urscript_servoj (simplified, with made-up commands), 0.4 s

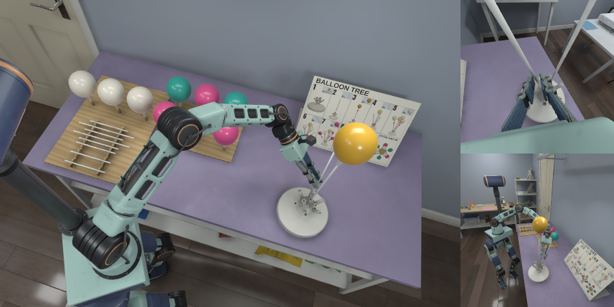R joints -36 57 -26 68 -37 56 81, 723 42 207, 40 -68 -61, -68 -67 30, 16. Torso joints 377. Base. Camera 244 -297 1225, 19 45 -87, 95 -31 5
servoj([-0.6234, 0.9889, -0.4480, 1.1870, -0.6535, 0.9772, 1.4128])
rq_move(225)
set_torso([0.377])
set_base([0.000, 0.000, 0.0000])

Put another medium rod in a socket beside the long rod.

servoj([-0.6385, 0.9742, -0.4478, 1.1917, -0.6508, 0.9938, 1.4125])
rq_move(224)
set_base([0.000, 0.000, 0.0001])
